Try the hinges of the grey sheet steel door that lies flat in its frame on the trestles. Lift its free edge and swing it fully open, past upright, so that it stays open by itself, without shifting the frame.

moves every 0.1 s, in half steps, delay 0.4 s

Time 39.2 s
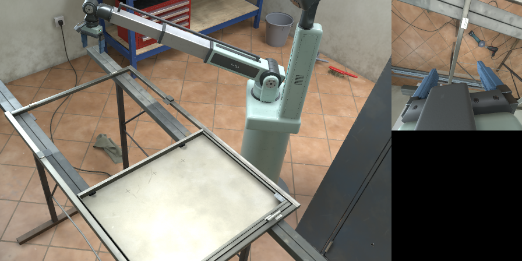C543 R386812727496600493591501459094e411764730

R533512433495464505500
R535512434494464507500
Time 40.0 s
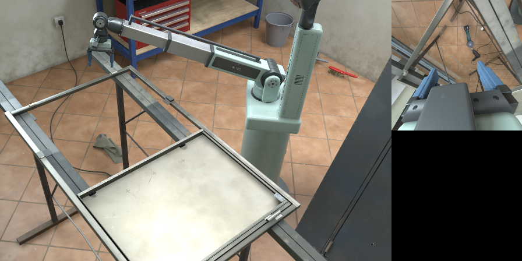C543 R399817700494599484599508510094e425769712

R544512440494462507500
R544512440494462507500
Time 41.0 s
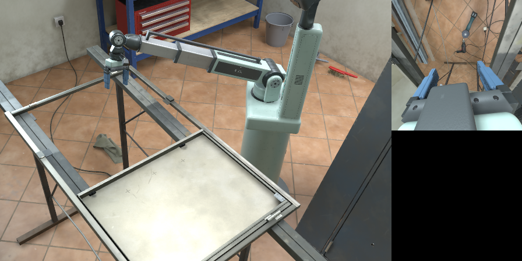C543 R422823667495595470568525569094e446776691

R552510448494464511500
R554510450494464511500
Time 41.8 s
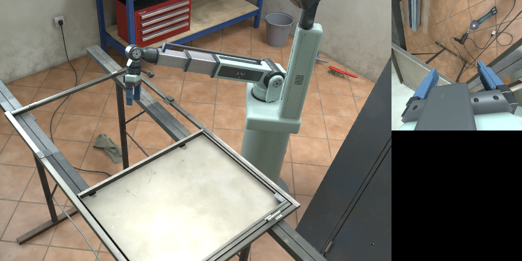C543 R444829645499591459519540590094e466784677

R560514458493466513500
R565516457491466512500
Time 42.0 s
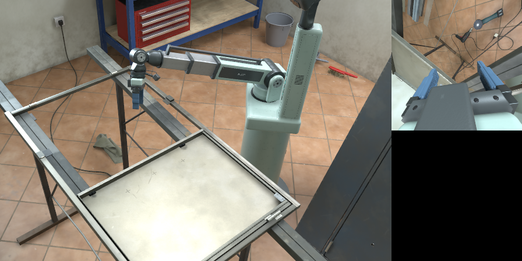C543 R450830640500590457505543590094e471786674

R564518459491466512500
R562520460491466512500
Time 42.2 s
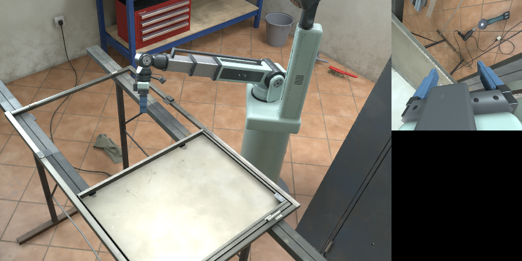C543 R458832634501589454488546588094e479789670

R559520464491468512500
R556522467494474511500
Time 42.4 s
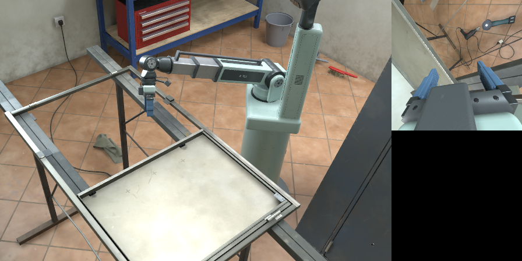C543 R465834630503588452475547584094e485791668

R549522472494478509500
R538522477494484507500
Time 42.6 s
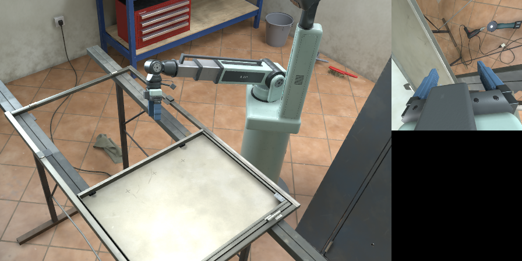C543 R470835626505586450465548580094e488792666

R526522485497490503500
R514516491
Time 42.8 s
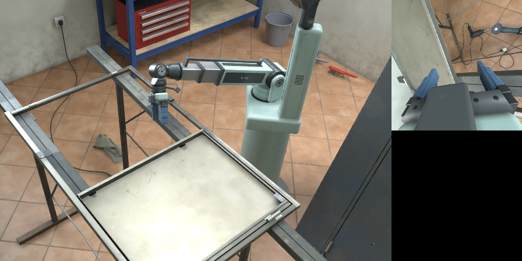C543 R478838622507585448452549573094e495796663

R505508495
hold
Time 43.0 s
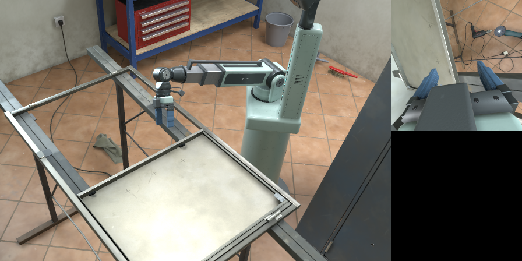C543 R482840619508584447447549569094e497798662

R500498500500500502500
hold
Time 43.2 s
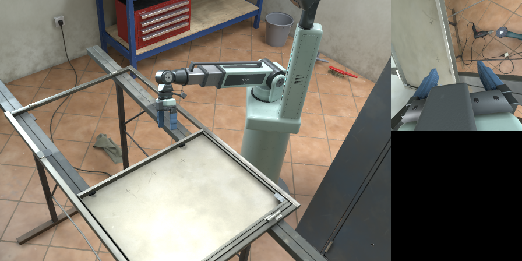C543 R484842618508584447444548567094e500800661

R500500500
R503508497498500498500
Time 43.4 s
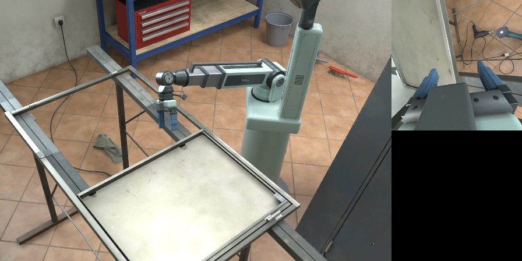C543 R484843618509584447444548567094e500801661

R506518491
R508530483493500492500
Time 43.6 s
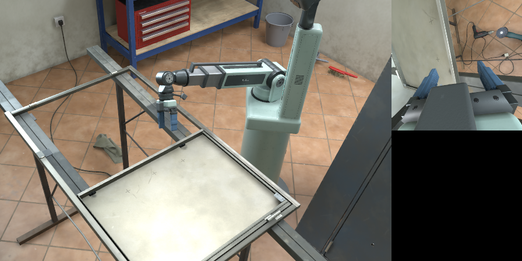C543 R484842618508584446444548567094e500801661

R511540476488498487460
R513546468483498482460
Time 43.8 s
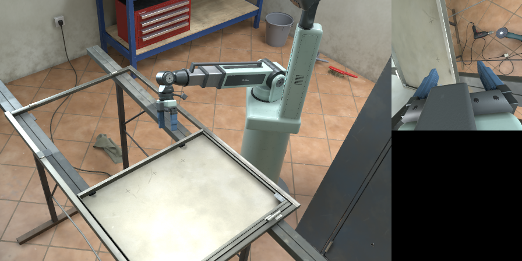C543 R484843618508584446444548567094e500801661

R519544461478498477460
R521540460475496474500
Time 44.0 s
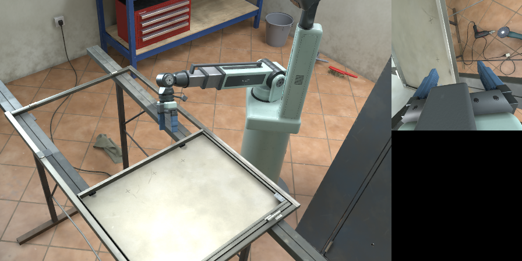C543 R485846616510583445445551566094e500804660

R525536460475496474460
R529534461478496477466
